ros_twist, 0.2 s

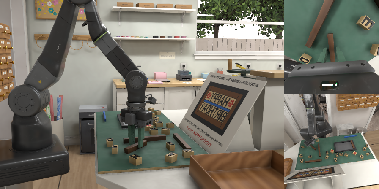R 385 -234 33, 0 0 -100, 42 -91 0, 29. Camera -27 -1054 355, 46 87 -16, 88 -47 0

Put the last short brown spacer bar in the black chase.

twist: {linear: {x: 0.000, y: 0.000, z: 0.000}, angular: {x: 0.00, y: 0.00, z: 0.00}}
gripper: {position: 0.013}
